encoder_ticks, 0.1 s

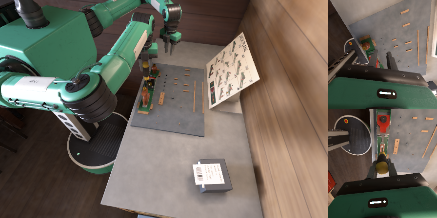R joints 106 4 -87 98 -74 92 -17, 444 116 229, 0 0 -100, 93 38 0, 28. L joints 112 66 -102 116 101 -93 -61, 497 342 194, 0 0 -100, 94 -35 0, 27. Torso joints 614. Base. Camera 694 -435 716, -15 57 -81, 95 31 4
3250,2090,1059,3168,1205,3090,1857,28,3327,2801,883,3372,3199,987,1356,27,614,0,0,2048

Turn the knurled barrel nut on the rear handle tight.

3226,2087,1083,3165,1184,3116,1566,0,3327,2801,883,3372,3199,987,1356,27,614,0,0,2048
